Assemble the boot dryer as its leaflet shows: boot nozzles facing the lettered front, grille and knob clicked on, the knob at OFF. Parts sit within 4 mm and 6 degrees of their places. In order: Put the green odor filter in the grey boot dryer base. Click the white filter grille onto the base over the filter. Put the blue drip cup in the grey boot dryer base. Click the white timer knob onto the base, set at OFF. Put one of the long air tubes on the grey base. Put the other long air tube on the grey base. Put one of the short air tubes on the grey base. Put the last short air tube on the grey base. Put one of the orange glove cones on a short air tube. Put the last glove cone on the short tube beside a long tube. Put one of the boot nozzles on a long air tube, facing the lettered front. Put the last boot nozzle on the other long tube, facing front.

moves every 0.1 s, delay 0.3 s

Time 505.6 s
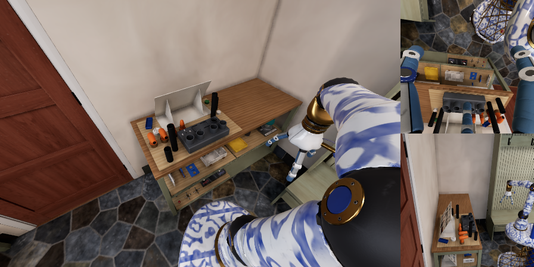C547 R582608325499600500401499483142t500418647i571541647m429541647e542531256

hold
B502499501
B506495504
B512489507
B517484511
B523480515
B529476518
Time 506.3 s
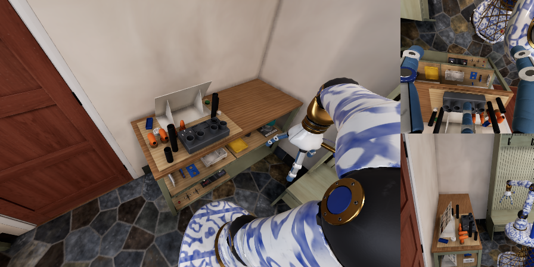C547 R582608325500600500401500483142t500418647i571541647m429541647e542531255

B534472521
B538468524
B541465526
B545462528
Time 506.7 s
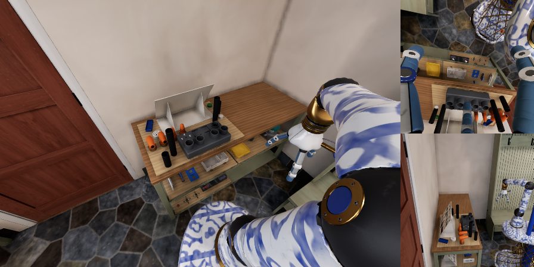C547 R582608325500600500401500483142t500418647i571541647m429541647e541531254

B548460529
B549458530
B550458531
B551457532
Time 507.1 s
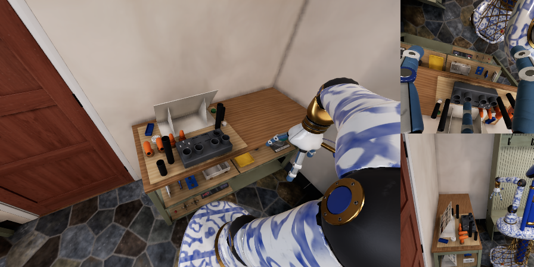C547 R582608325499600500401499483142t500418647i571541647m429541647e540531253

B550458531
B549459531
B547461529
B545462527
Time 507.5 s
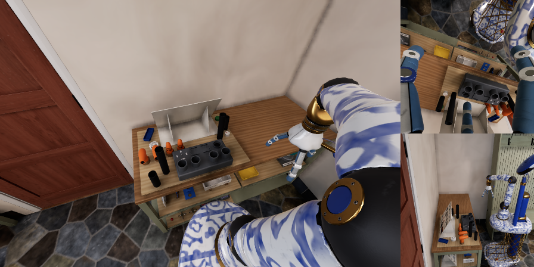C547 R582608325499600500401499483142t500418647i571541647m429541647e540531253

B541465525
B537468523
B533472521
B528476518
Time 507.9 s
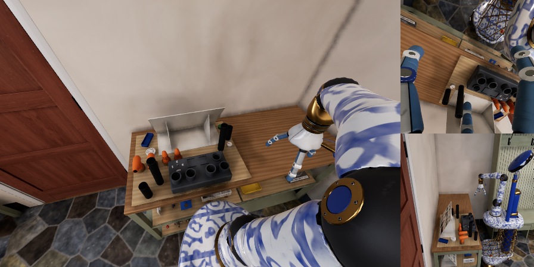C547 R582608325499600500401499483142t500418647i571541647m429541647e540531253

B522481514
B516486510
B511491507
B505496503
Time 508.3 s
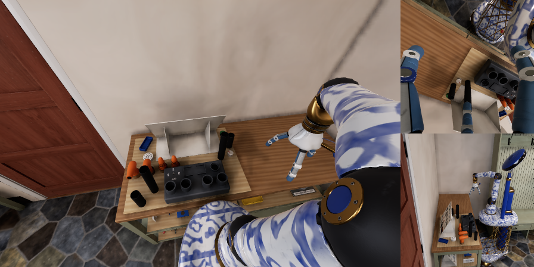C547 R582608325499600499401499483142t500418647i571541647m429541647e541531254

hold
hold
hold
hold
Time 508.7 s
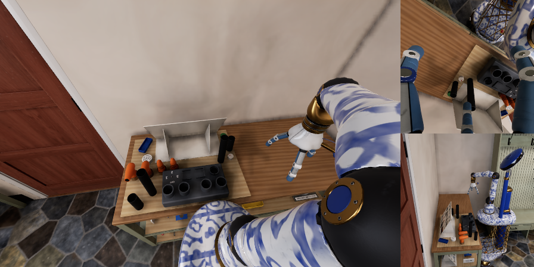C547 R582608325499600499401499483142t500418647i571541647m429541647e542531256

hold
R493504514t500502500i499499500m501499500
R486510530t500507500i494497500m506497500
R482513541t500512500i490494500m510494500
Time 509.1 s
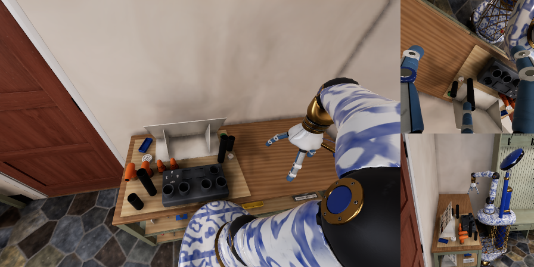C547 R582608325499600500401499483142t500418647i571541647m429541647e542531256

R481514545t500511500i490495500m510495500
R481515548t500509500i491495500m509495500
R483515550t500506500i491495500m509495500
R485515551t500505500i491494500m509494500
